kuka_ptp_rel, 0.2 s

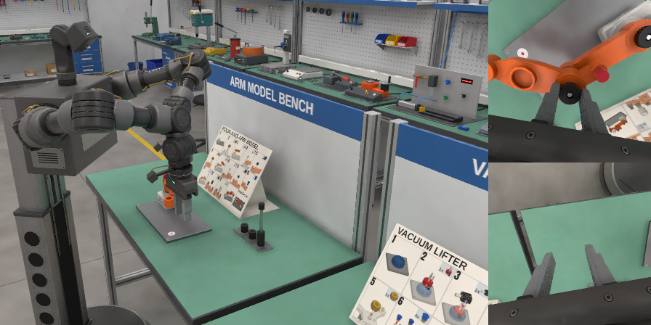R joints 115 36 -121 103 -71 16 109, 529 -299 249, 0 0 -100, -70 71 0, 44. L joints 109 11 -119 124 -59 2 -168, 405 108 178, 0 0 -100, 11 99 0, 29. Torso joints 790. Base. Camera 913 -1543 907, -15 92 -36, 99 16 0

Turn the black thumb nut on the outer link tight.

L: PTP_REL {A1 0.00, A2 0.10, A3 -0.03, A4 0.09, A5 0.00, A6 -0.04, A7 -0.20}
L: GRIP(43.8)
